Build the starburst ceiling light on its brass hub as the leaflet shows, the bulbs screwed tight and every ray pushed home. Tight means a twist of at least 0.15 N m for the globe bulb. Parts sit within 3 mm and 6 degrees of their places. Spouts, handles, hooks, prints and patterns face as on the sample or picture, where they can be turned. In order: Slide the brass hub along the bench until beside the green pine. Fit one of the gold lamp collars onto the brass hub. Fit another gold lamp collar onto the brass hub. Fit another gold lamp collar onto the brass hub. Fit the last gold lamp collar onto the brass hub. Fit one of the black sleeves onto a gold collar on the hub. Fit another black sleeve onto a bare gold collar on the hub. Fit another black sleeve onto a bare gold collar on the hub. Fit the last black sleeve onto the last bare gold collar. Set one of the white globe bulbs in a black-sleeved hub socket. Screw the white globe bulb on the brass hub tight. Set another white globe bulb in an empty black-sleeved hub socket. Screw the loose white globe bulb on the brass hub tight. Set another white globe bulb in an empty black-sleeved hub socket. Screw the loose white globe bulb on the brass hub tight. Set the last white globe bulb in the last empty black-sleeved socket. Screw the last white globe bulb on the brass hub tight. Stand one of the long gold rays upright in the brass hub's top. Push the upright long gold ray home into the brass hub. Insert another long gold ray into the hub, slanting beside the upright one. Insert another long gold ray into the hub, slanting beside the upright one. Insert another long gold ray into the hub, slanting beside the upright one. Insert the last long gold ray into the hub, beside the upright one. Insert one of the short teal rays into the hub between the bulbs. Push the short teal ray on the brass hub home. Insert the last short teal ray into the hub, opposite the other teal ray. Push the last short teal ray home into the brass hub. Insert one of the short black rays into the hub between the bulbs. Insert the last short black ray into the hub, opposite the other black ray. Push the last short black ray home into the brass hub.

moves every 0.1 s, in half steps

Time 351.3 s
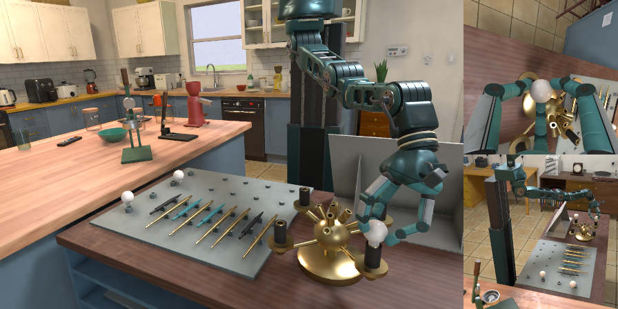C519 R564576369451586487437475573036t500474652i523513652m477513652e575517455

hold
Rt500506498i492495497m507496497
Rt500501500i499499500m501499500
Rt500499500i501500500m499500500
Rt500499500i501501500m499501500
Rt500498500i501501500m498501500
R498500501501498497500t500498500i502501500m498501500
R496500501498486488500t500493500i505503500m495503500
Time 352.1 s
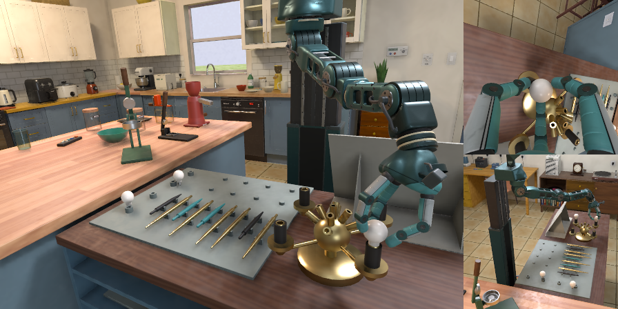C519 R564576369453587487435476572043t500471653i526515652m474515652e574518455

R494498502496472476500
R493500504496466470500
R492498502498462467500m498501500
R494500502501458464500
